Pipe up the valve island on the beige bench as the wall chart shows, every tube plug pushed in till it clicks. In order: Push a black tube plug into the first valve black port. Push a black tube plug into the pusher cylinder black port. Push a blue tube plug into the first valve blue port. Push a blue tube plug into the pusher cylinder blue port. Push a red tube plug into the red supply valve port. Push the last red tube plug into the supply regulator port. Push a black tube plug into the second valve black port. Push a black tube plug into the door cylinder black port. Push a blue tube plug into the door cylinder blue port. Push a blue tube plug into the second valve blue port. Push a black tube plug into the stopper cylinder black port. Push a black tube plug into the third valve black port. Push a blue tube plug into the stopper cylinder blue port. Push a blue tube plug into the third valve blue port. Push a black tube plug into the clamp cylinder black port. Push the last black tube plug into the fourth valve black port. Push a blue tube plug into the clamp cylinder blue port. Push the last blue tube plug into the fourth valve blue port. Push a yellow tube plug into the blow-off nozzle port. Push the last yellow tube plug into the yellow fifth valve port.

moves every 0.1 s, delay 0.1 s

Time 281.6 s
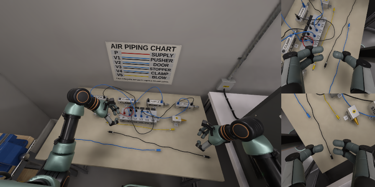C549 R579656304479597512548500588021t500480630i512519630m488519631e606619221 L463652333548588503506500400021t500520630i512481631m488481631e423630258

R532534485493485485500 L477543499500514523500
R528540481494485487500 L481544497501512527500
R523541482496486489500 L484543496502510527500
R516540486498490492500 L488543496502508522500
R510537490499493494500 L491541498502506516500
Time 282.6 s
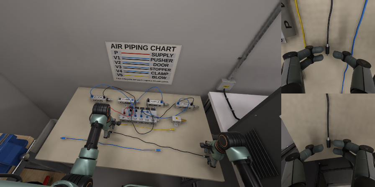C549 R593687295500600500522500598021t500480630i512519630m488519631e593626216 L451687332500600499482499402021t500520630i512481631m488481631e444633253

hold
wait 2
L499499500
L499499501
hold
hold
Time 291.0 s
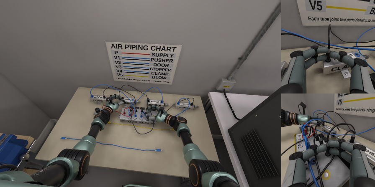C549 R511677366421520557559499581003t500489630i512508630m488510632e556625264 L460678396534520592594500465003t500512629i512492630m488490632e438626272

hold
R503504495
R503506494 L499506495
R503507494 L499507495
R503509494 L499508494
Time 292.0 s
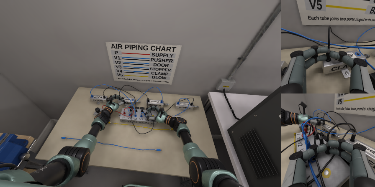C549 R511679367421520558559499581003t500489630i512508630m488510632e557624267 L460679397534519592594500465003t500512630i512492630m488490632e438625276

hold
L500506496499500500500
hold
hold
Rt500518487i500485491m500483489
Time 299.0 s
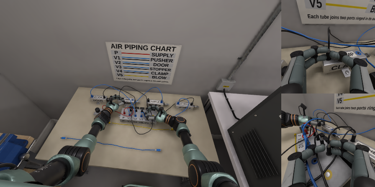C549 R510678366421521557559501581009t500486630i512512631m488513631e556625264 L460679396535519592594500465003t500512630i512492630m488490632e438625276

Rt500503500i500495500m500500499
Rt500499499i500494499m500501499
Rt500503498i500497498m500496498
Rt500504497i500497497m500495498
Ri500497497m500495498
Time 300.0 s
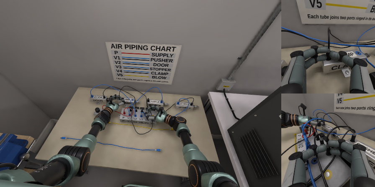C549 R510678366421522557559501581004t500488629i512508631m488512631e556625264 L460679396535519592594500465003t500512630i512492630m488490632e438625276

Rt500507496
Ri500494497m500492497
Rt500508495m500492496
R499501500i500493496m500491496
R500503500
R500504499t500509495i500492496m500490496
R500506499
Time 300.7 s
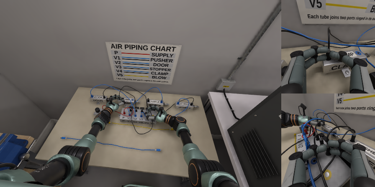C549 R510678367421521557559501581004t500488629i512507631m488511630e556625265 L460679397534519592594501465003t500512630i512492630m488490632e438625276

R500508499t500510494i500492495m500490495
hold
R500508498t500512493i500491495m500489495
hold
R500508498t500512492i500490494m500489494
hold
Rt500513491m500488494
R501507498
Rt500514490i500489493m500487493
R501508498
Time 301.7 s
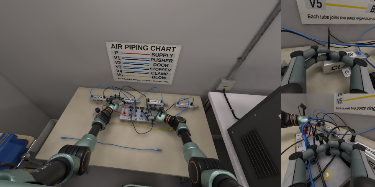C549 R510678367421521557559501581004t500488629i512507630m488511630e556624266 L460679397534519592594500465003t500512630i512492630m488490632e438625277

R501510499
R500511499t500516490i500488493m500486493
R500511499499500499500
R499511499t500517489i500487493m500486493
hold
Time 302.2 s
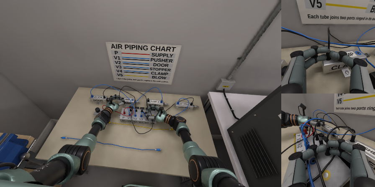C549 R510678368420520557558501581003t500488629i512507630m488510630e556624269 L460680397534519592594501465003t500512630i512492630m488490632e438625278

hold
R501511498
R501511497
R502511497
R502511496
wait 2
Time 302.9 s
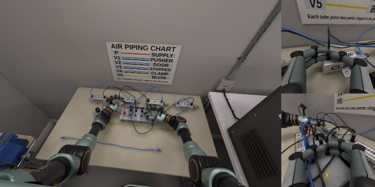C549 R511678368420520557558501581003t500488629i512507630m488510630e556624268 L460680397534519592594500465003t500512630i512492630m488490632e439625277

R501505498t500517488i500487492m500486492 L500502498m500517489
R501500499499500500500t500512492i500493495m500491495 L500498497t500488491i500509494m500511492
R504497497t500501497i500503499m500501498 L496492489t500499497i500498499m500500497
R509494493t500493500i500511501m500508500 L491483480t500507500i500490500m500493498
R514488489t500492501i500512501m500509501 L480472484500502500500t500508500i500489500m500491498
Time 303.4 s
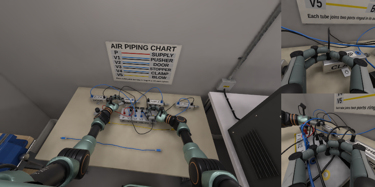C549 R511678365420521557558502581005t500487629i512509630m488510630e557626261 L459678393534521592594500465004t500512629i512491630m488490630e436629266

R515481487t500492501i500510501m500508501 L470466495499503501500t500508501m500492501
R512477489500500500500t500497500i500504500 L461474515498505501500i500496501
R510475493m500501500 L453485530496507501500t500501500
R509476495499499499500 L456486533493509503500
R507477495498499498500 L466483526488511507500
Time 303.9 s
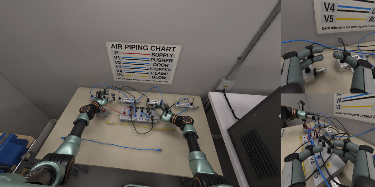C549 R518667361421522557558501581022t500480629i512519630m488519630e559630252 L439665400542525587590500456021t500520629i512481631m488482631e421622276

R507476493498499498500 L478477516484512510500
R506476492499498498500 L494475502483511511500
R506478493499498497500 L505475494483510512500
R508478492497498495500 L514473490481511515500
R511478490495497493500 L521468487479512518500
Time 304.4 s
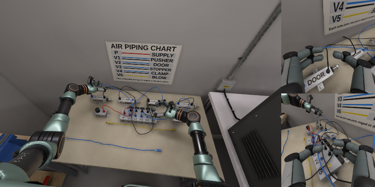C549 R522655358421529554556501583021t500480629i512519630m488518630e561631247 L434654403550557565578501438021t500520630i512481631m488482631e416612288

R514484487494496491500 L526465480479512520500
R516490485493495490500 L529460473481513519500
R516495484493495489500 L525459464490511511500
R515497484494496489500 L517461458499508500500
R513498484494496490500 L505471460507505490500
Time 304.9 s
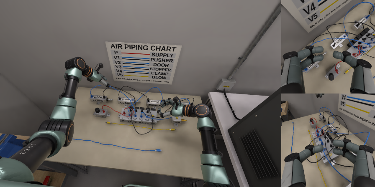C549 R529649350424549543550502587021t500480629i512519630m488518630e566631246 L445635388540585535564502423021t500520630i512481631m488482631e420612290

R511500485494496491500 L497480466512502483500
R509501489496496492500 L495489475512501482500
R507501492497497494500 L497493484510500485500
R505501496498499496500 L500497492506500491500
R503500498 L501499496
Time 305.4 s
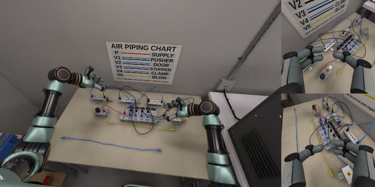C549 R535650345430563534545502589021t500480629i512519630m488518630e569631247 L445627376559565548563500423021t500520630i512481631m488482631e403616272

hold
hold
hold
hold
hold
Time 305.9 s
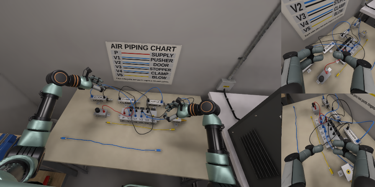C549 R535650344431564534545502589021t500480629i512519630m488518630e569631247 L445626375560563549563500422021t500520630i512481631m488482631e402616272

L501499498
hold
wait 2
B497505504
B489515513
R498499497500499500500 B479527522
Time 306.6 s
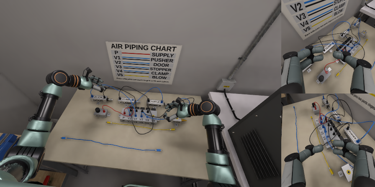C549 R534651344430563534545502589021t500480629i512519630m488518630e566631246 L444626374560564548563500422021t500520630i512481631m488482631e400616270

B471536530
R493496495 B468541534
B469540534
B474533528
B482522520
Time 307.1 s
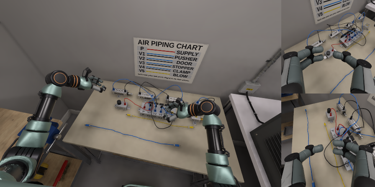C549 R536650344431564533544501590021t500480629i512519630m488518630e570631248 L446626375561563549563500422021t500520630i512481631m488482631e403616271

B492510509
hold
hold
hold
L496499497
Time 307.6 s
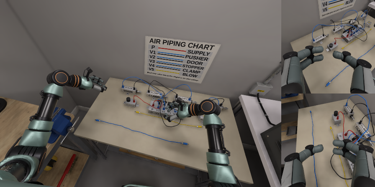C549 R535651344430564533545502590021t500480629i512519630m488518630e568631247 L445627375560564549563500422021t500520630i512481631m488482631e401616271

hold
hold
hold
hold
hold
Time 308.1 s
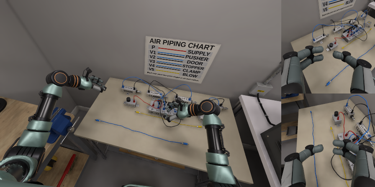C549 R535650344430564533545502590021t500480629i512519630m488518630e569631247 L445627375560563549563500422021t500520630i512481631m488482631e403616272

R507496490498498496500 L497507495497505504500
R514493480496496490500 L492515491495511508500
R524492472494495486500 L489520487493516512500
R533491467493496484500 L486525484491521517500
R540493470494499486500 L486524483491523520500
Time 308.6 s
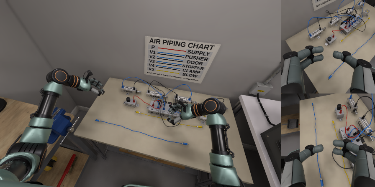C549 R543648335440576525540501592021t500480629i512519630m488518630e575630245 L441635371558575531547501412021t500520630i512481631m488482631e406614278

R545497474495502488500 L486521482492523521500
R543509477494501487500 L486520481494523521500
R536522479493498484500 L486521481497523522500
R521532481493493481500 L485528482499523522500
R508538482493489479500 L485537482500522521500
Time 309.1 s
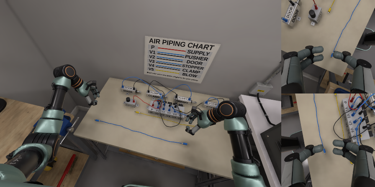C549 R565656321466593514537500593021t500480629i512519630m488518630e584629239 L431650360527596501500501400021t500520630i512481631m488482631e414616282

R500544483493487478500 L487550483501520519500
R497545484494488480500 L490556487502516515500
R497543487496490484500 L493554490502511511500
R498540490497492488500 L496549492502508507500
R499533494499496493500 L499539496502504504500
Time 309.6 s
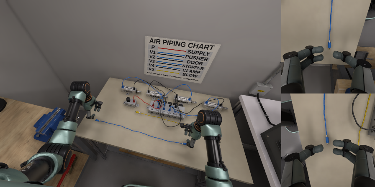C549 R566680314496600500518501598021t500480629i512519630m488518630e561634235 L426679353502600499472500404021t500520630i512481631m488482631e424624274

R499524497500498496500 L499528498501501502500
R500512499 L500513499
L500503499
hold
hold
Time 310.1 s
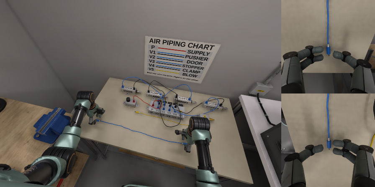C549 R566687313500600500516500599021t500480629i512519630m488518630e558634234 L426687353500600500472500404021t500520630i512481631m488482631e425624273

hold
hold
L500499500
hold
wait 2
R500505499 L501505499501495500500
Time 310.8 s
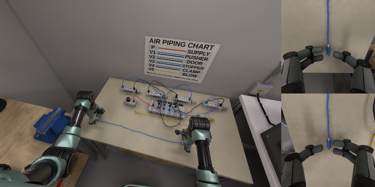C549 R566687313500600500516500599021t500480629i512519630m488518630e558634234 L426686353500600500472500404021t500520630i512481631m488482631e425624273

R500511499500501500500 L501511498501490500500
R500513499 L500513498500493500500
R500513500 L500512498
R500511500 L500509499
R500508499 L500508499
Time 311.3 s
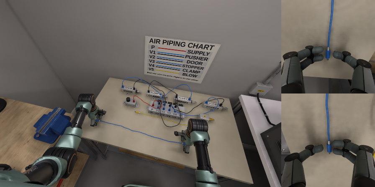C549 R566693313500600500517500599021t500480629i512519630m488518630e558634234 L426693353500600500481500402021t500520630i512481631m488482631e426625273

R500504499
Rt500500501 L501502499
Ri500500501
hold
Rt500504501i500497501m500497501 Lt500496500i500504500m500504500
Rt500505501i500496501m500496501 Lt500495500i500505500
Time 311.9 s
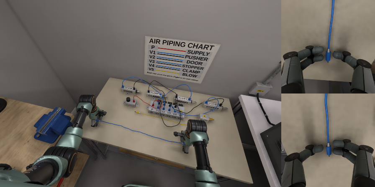C549 R566694314500600500517500599021t500481629i512518630m488518630e558634235 L426694354500600501481501402020t500519629i512482630m488482630e427624275

Ri500495500m500496500 Lm500505500
Rt500503500i500495500m500495500 Lt500497501i500504501m500504501
Rt500502500i500495500m500495500 Lt500498501i500504501m500504501
Rt500502501i500496501 Lt500497501i500504501m500504501
Rt500500501i500496501m500501501 L500502497t500502500i500505500m500499500
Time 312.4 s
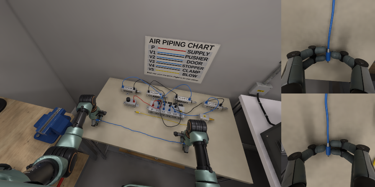C549 R566694314500600500517500599009t500486629i512511630m488512630e558634235 L426694354500600501481501402008t500514629i512489631m488488631e427624275

Rt500498501i500501501m500500501 Lt500501500i500501500m500501500
Rt500505497i500496498m500495498 Lt500495496i500504497m500505497
Rt500511493i500492495m500490495 Lt500487493i500508495m500510495
R500500497t500516489i500488492m500487492 L500501497t500483490i500512493m500514493
R498488497500500501500t500515490i500487493m500487493 L501495498i500512493m500513493
